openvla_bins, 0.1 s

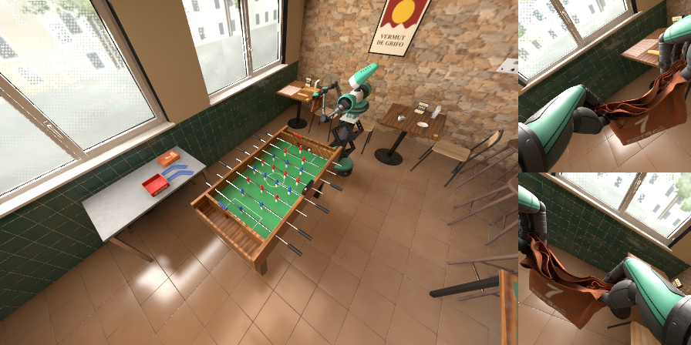R 874 -1088 2425, -24 65 73, -74 -61 30, 3, tips 16 32 127, 22 50 126, 5 50 127, -13 47 121, -28 49 109. L 765 -1002 2352, 7 42 90, 64 68 -37, 0, tips 13 -44 124, 23 -55 127, 4 -44 123, -13 -47 122, -27 -49 109. Base. Camera 1436, -6 -67 -74

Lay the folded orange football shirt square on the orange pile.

128 128 128 128 128 128 0 128 128 128 128 128 128 128 128 128 128 128 128 128 128 128 128 128 128 128 128 128 0 128 128 128 128 128 128 128 128 128 128 128 128 128 128 128 134 128 129
